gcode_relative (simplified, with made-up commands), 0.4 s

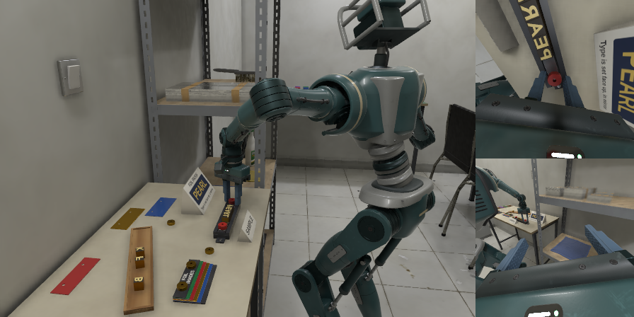R 331 -311 286, 30 95 -7, 93 -28 26, 110. L 254 441 38, 0 0 -100, 99 15 0, 33. Base. Camera -564 1155 534, 71 -64 -31, -67 -74 -1

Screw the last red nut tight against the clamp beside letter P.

T2 G91 G1 X0.0 Y0.0 Z0.0 A0.0 B0.0 C-0.3 S12.2
